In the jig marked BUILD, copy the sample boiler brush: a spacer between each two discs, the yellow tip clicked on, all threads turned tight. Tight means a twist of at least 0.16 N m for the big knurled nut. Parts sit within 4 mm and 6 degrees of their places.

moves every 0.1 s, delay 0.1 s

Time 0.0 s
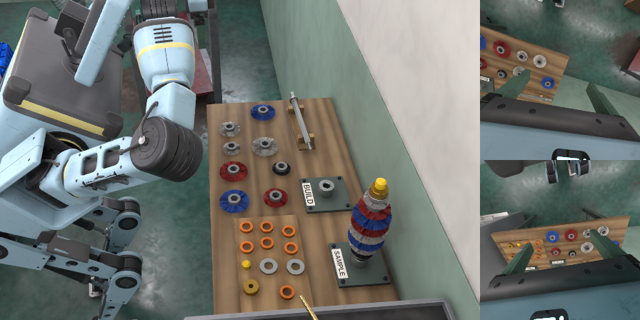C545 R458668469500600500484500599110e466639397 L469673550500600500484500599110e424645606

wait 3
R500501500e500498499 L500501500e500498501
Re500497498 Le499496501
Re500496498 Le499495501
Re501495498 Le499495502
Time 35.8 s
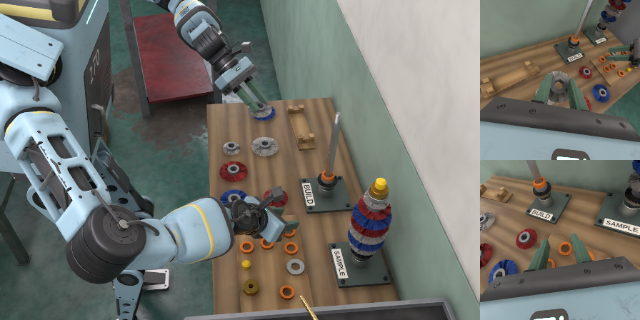C545 R525728429561562550563500422042e444652357 L515697502564562454441500419031e450662596

L529463470
L529463470500498500500
L529463470500498500500
L528463470500497500500
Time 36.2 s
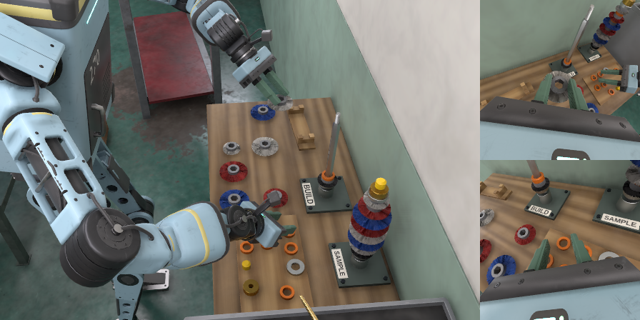C545 R524728428561562550563500422042e443652357 L527681489565562456444500417031e465656581

L529464470
L531468468500498500500
L533474466500498500500
L533484465499498499500
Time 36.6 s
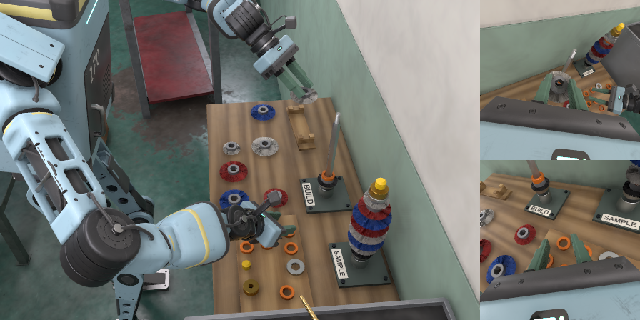C545 R524728428561562550563500422042e443652357 L541666475567562459447500415031e475648564

L531493467499498499500
L523499475
L515500484500499499500
L507501494
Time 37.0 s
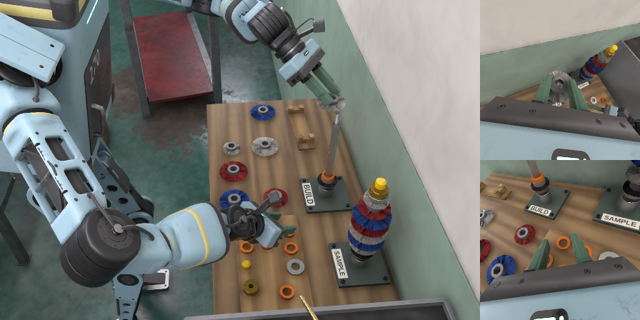C545 R524729428561562550563500422042e443652357 L552663463568562460449500414031e478644550

R500500500 L502501499
hold
hold
L502505498
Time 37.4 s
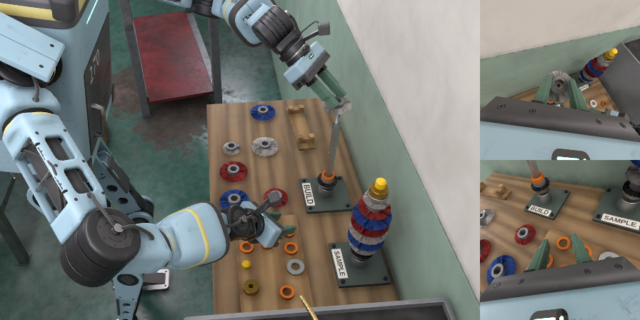C545 R524729428561562550563500422042e443652357 L553663462568561460450500414031e478644549

R501501501 L504510496500501501500
R502503501 L504518496
R502505502 L503523498
R503506503 L501529499
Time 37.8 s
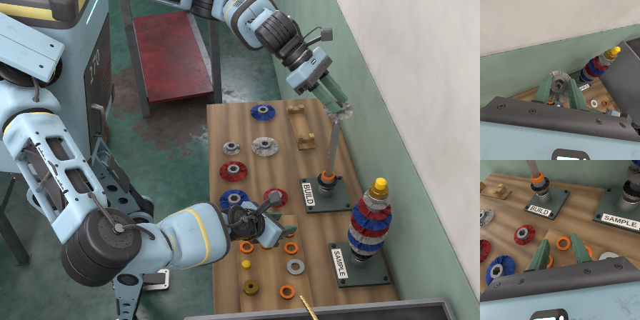C545 R525729428561562550563500422042e444653358 L555669461567562460449500414031e478646547

R504506503 L500531500
R504507503 L499539500
R504509503 L500545500
R503508503 L500548500e489524494
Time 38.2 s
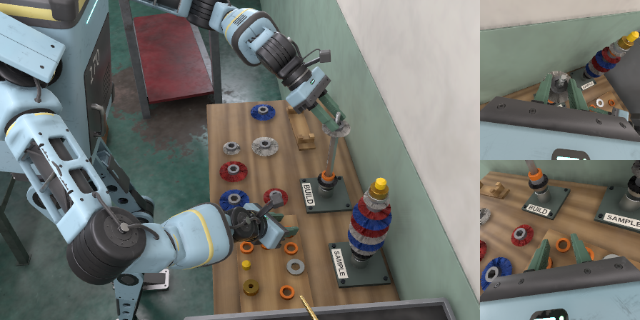C545 R526732429561562550563500422042e445655360 L555684460567562460449500414031e475654546

R502507501 L499549501e488524492
R501506501 L499549501
R501505501 L499545500
R501506500 L499537500
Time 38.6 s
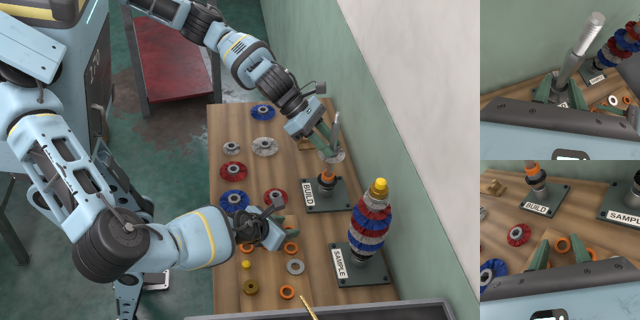C545 R527735430561561550563500422042e446657362 L555705461567562459449500414031e470663542

R500505500 L500528500
R499504500 L500519500
L499513501
R500501500 L499506500
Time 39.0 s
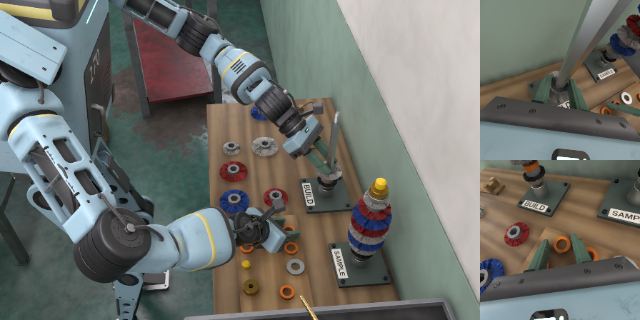C545 R527737430561562550563500422042e445659362 L555716460567562459449500414031e468666539

hold
L500501500
R501500500500500500460 L500501501500500500511
R500500500500500500460
